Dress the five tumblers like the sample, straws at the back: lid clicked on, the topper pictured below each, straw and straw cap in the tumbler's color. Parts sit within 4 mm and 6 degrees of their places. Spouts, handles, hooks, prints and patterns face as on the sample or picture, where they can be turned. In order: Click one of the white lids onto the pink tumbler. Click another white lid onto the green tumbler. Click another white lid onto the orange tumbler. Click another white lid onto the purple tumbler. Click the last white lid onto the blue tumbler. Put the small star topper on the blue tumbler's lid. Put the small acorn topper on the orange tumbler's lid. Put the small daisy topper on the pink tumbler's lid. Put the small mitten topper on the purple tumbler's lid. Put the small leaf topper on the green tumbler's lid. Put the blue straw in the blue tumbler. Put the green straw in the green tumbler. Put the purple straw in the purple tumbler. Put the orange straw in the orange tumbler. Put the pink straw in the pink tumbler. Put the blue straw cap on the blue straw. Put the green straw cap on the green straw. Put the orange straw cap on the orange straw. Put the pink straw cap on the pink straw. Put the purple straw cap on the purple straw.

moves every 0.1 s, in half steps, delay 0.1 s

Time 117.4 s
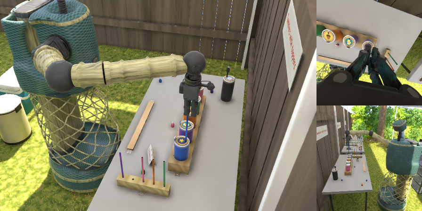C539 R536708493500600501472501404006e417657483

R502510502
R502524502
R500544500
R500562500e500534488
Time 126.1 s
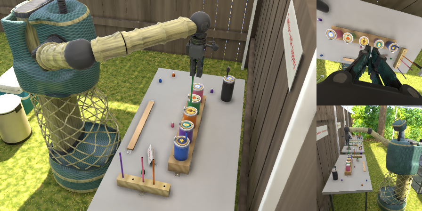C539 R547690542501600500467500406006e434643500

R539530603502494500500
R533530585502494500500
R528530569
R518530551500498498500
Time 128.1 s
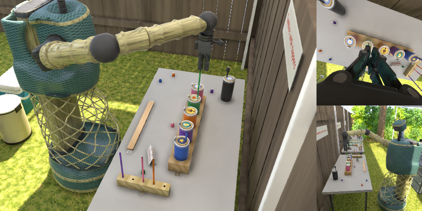C539 R559703572500600500472500404006e452646515

hold
hold
R502502500
R502506500
R502508500
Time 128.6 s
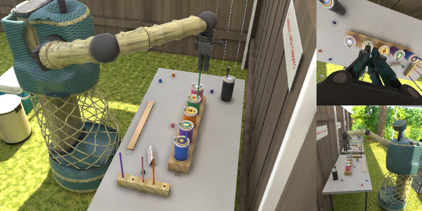C539 R559703571500600500472500404006e452646515

R500508502
R500508502
R500508500
R500506500
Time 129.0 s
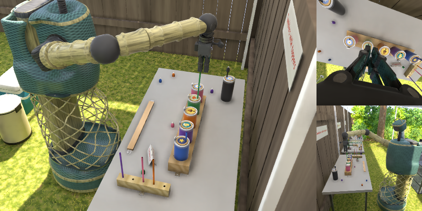C539 R559705572500600500472500404006e453647515

R500506500
R498506500
R500508500
R500508500
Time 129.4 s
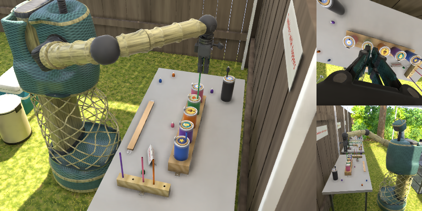C539 R559707571500600500472500404006e453648515

hold
hold
hold
R500510500
R500524500
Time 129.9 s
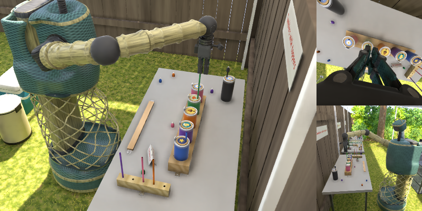C539 R559708571501600500472500404006e453648514

R498544502
R498562502
R498578500500498500500
R500582500
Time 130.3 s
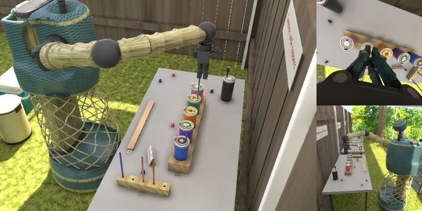C539 R558717572500600500472500404006e454652513

R498582500500500498500
R498576500
R498562502
R500544502
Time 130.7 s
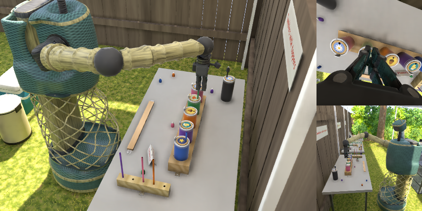C539 R558735571501600500473500404006e455660511

R500526502
R500512500
hold
hold
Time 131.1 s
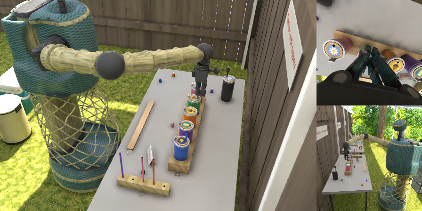C539 R558742572501600500473500404006e456663511

hold
R500500502
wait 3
R500498502500500500517
hold
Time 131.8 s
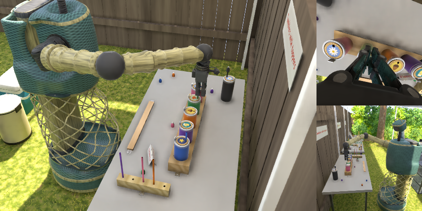C539 R558742572501600500473500404006e456663511

hold
R500500500
hold
hold
R500490500
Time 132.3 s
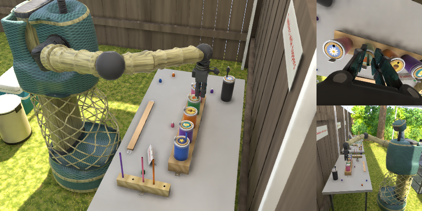C539 R558742572501600500473500404023e457663511

R500478500
R496462498
R490452492
R479450477500502500500
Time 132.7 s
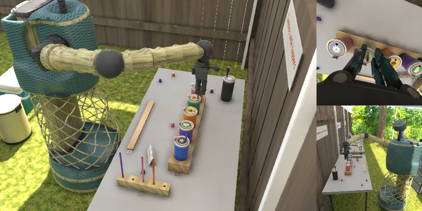C539 R558736571501600500473500404023e456661511

R463454459500504500500
R446468436500506500500
R431484420500506500500
R421494409502506502500
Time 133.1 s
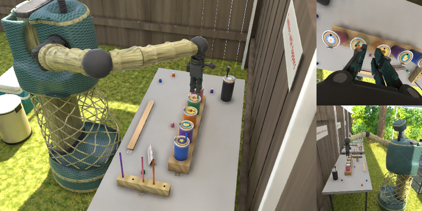C539 R548728560502600500469500405023e446656503

R417500405502508502500
R415502401500508502500
R415502401500506502500
R417502403500506502500
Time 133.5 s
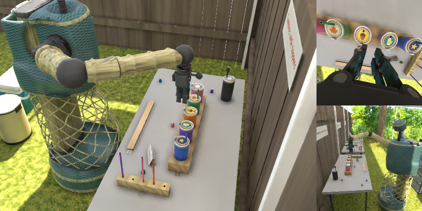C539 R530728539502600500464501407023e425657487

R417502403498508502500
R415502401498508502500
R415500403500506502500
R415502403500506502500e397534463
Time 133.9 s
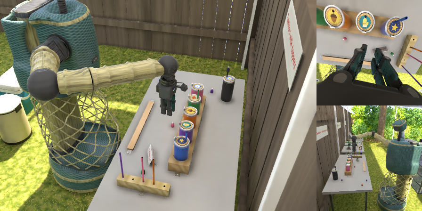C539 R512728517502600500459501409023e402661476

R417500401500506502500e397540467
R417500401500508502500
R415500401500508502500
R417500403498506502500
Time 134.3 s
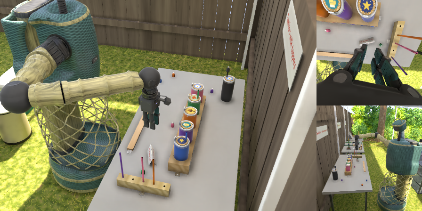C539 R493728496501600501454501411023e379669468

R417502403498506502500
R419504407498508502500
R425506413500508502500
R438508428
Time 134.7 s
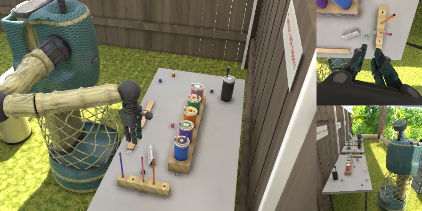C539 R475729475501600500450501414023e358678465

R454510444498504502500
R473510467
R486508486
R496502496
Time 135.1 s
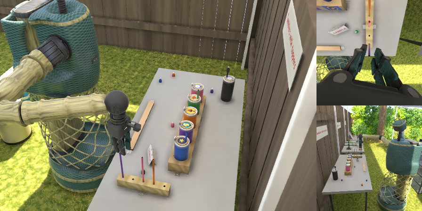C539 R466731464501600500448501415023e347684465

R500500500
R502498502500502500500
hold
R500500502500500500500
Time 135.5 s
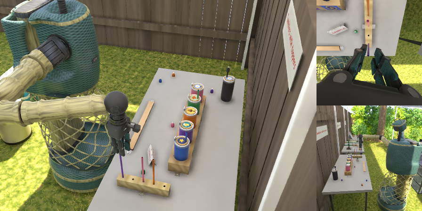C539 R466732464500600500447500415023e346684465

hold
hold
hold
hold
R500506500
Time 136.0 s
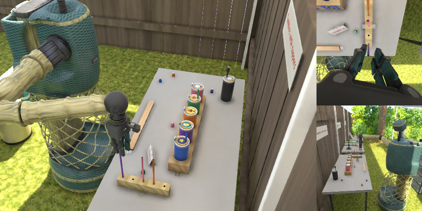C539 R466732464500600500447500415023e346684465

R500514500
R500526500
R500536502
R500540502
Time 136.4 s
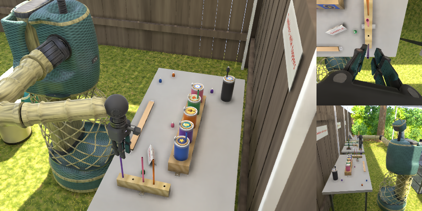C539 R466736464500600500447500415023e346685465

R500536500
R500524500
R500514502
R500506502
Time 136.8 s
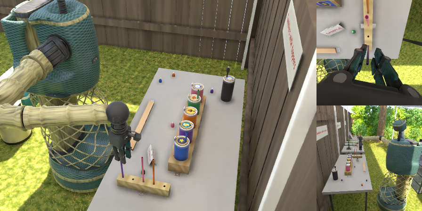C539 R466743464500600500447500415023e346686465

R500502502
R500500502500500500484
hold
hold
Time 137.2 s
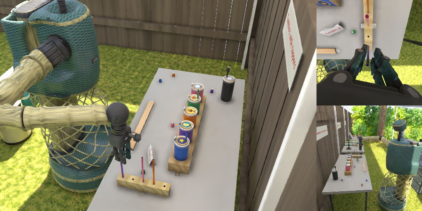C539 R466744464500600500447500415011e346686465

R500498502500500500497
hold
hold
R500488500
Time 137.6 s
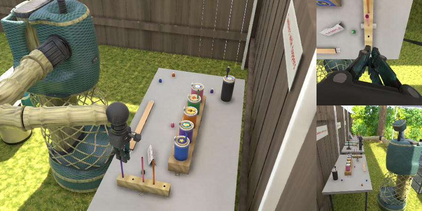C539 R466744464500600500447500415006e346687465

R500476500
R500458502
R502440502
R504418504
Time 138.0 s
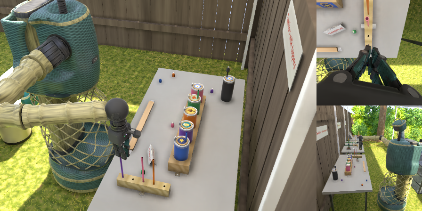C539 R466737464500600500447500415006e346686465

R506402506500498500500e516480501
R510388510500496500500
R514380512500494502500
R520378515498494502500
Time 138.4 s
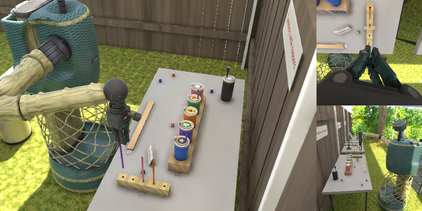C539 R467715465501600501449501414006e349681466

R525382519498494500500
R535394527500492500500
R545412536500492502500
R562436546500494502500
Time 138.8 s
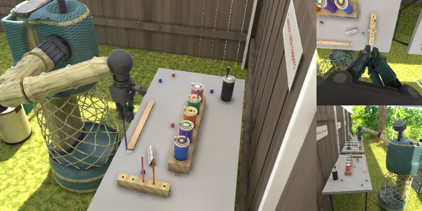C539 R474690469501600500454501411006e358669467

R576456555500494500500
R588476563500492500500e583458519
R598488571500492500500e591460523
R604498574498494498500e595462527
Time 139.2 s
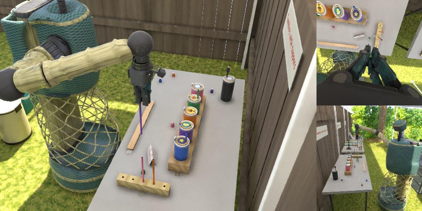C539 R491682482500600500459500409006e374657471

R605500578500492498500e597466531
R604498576500492498500e601470535
R604500574500494498500
R600508573500494498500
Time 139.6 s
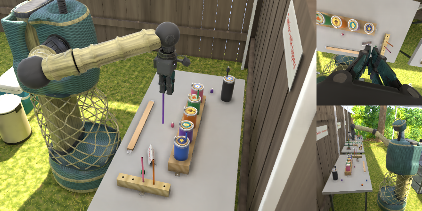C539 R514682498500600500464500407006e396649478

R594518569500492498500
R586536561500492498500
R574550553500492498500
R559560540500494498500
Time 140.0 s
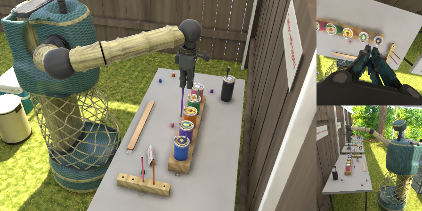C539 R535687512500600500469500405006e417647487

R543562529500496498500
R527556519498496498500
R518546513
R508528506
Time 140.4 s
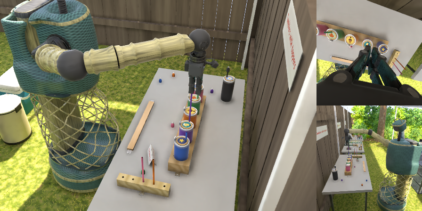C539 R543700519500600500473500404006e426650491

R502514502
R500506500
hold
hold
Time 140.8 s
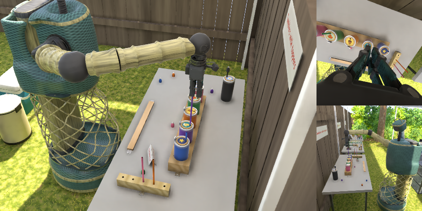C539 R544703519500600500472500404006e428652491

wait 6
R500502502
R500504502
R500506502
R500508502
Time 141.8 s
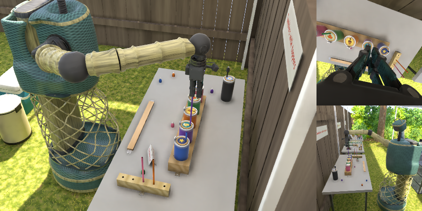C539 R544704519501600500472500404006e427652491

R500508502
R500506502
R500506502
R500506500
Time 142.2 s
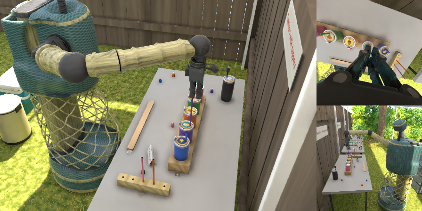C539 R544706519501600500472500404006e427653491

R500508500
R500508500
R500506502
hold
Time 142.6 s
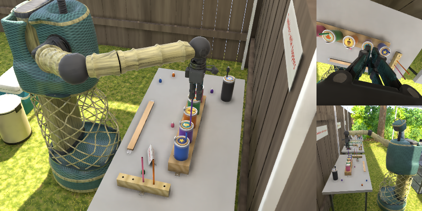C539 R544707519501600500472500404006e427653490

R500500502
hold
hold
R500510502
R500524502
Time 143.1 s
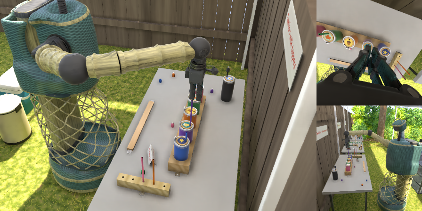C539 R544708519501600500472500404006e428654490

R500546500
R500564500502500500500
R500576500
R498582500
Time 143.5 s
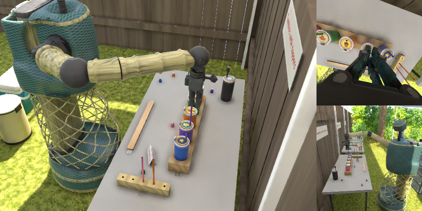C539 R544719519500600500472500404006e428657489

R498582500
R500576502
R500562502
R500546500
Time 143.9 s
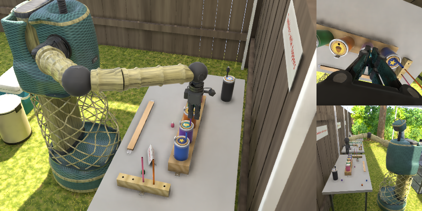C539 R544737519500600500472500404006e429664487

R500526500
R500510502
R500502502
hold
